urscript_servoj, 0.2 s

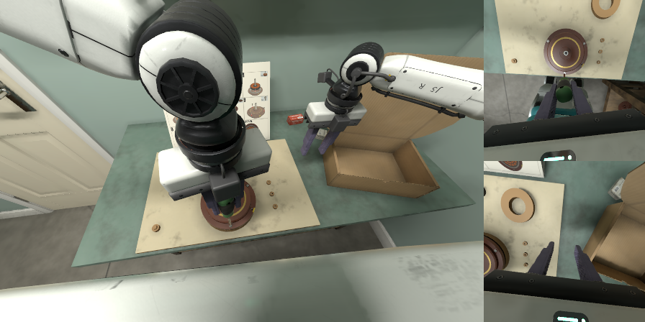R joints 87 55 -88 104 -92 90 -131, 456 -267 130, 1 0 -100, 1 -100 0, 50. L joints 134 12 -109 123 126 -63 110, 265 14 221, 0 0 -100, 25 -97 0, 33. Torso joints 392. Base. Camera 143 -7 532, 59 -5 -81, -9 -100 0
servoj([1.5267, 0.9538, -1.5392, 1.8208, -1.6016, 1.5702, -2.2820]) # right
rq_move(155) # right
servoj([2.3387, 0.2057, -1.8973, 2.1528, 2.1914, -1.1022, 1.9183]) # left
rq_move(190) # left
set_torso([0.392])
set_base([0.000, 0.000, 0.0000])

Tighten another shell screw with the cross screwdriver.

servoj([2.3435, 0.1948, -1.9183, 2.1587, 2.1873, -1.0761, 2.0051]) # left
rq_move(210) # left
